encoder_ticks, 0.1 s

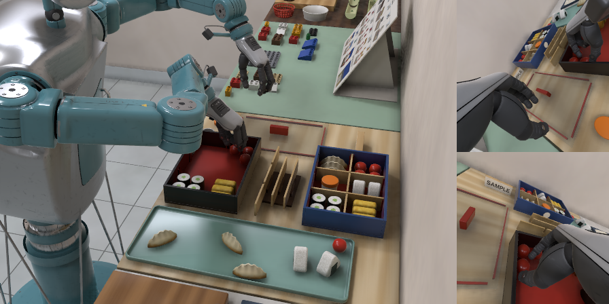R joints 94 -6 -95 95 48 -107 139, 483 76 842, 12 17 -98, 79 -62 -1, 16, tips 15 25 125, 16 68 125, 7 43 73. L joints 97 68 -81 112 87 -57 5, 529 259 911, 0 0 -100, -77 64 0, 40, tips 15 -20 124, 21 -74 125, 4 -74 125. Torso joints 202. Base. Camera 550 -1079 1590, -6 83 -55, 100 6 -1
3122,1983,965,3127,2599,830,3634,16,15,25,125,16,68,125,7,43,73,3151,2823,1123,3323,3033,1401,2100,40,15,-20,124,21,-74,125,4,-74,125,202,0,0,2048

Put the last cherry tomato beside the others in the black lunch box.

3135,1984,977,3132,2613,820,3630,16,15,25,125,16,68,125,7,43,74,3150,2822,1123,3323,3033,1402,2100,40,15,-19,124,21,-74,125,4,-74,125,202,0,0,2048
